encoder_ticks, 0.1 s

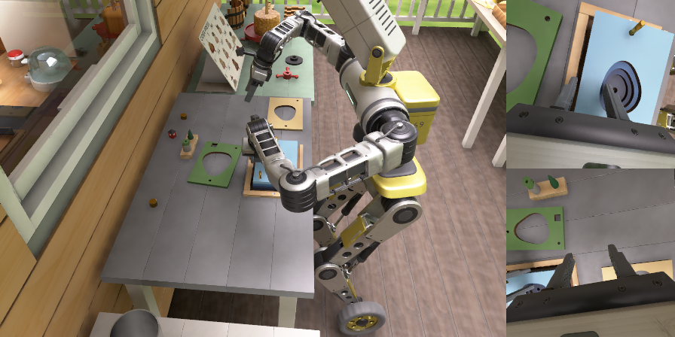R joints 98 70 -84 131 -100 90 67, 397 -261 169, 38 -4 -93, -11 -99 0, 58. L joints 83 26 -93 106 -88 63 -22, 376 -30 51, -7 -41 -91, -98 18 0, 45. Torso joints 365. Base. Camera 480 1007 956, -5 -74 -67, -100 9 -2
3163,2846,1092,3543,915,3068,2812,58,2995,2345,986,3254,1042,2762,1795,45,365,0,0,2048

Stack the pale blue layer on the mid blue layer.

3162,2848,1091,3545,919,3070,2812,58,2998,2345,988,3255,1046,2765,1795,45,365,0,0,2048
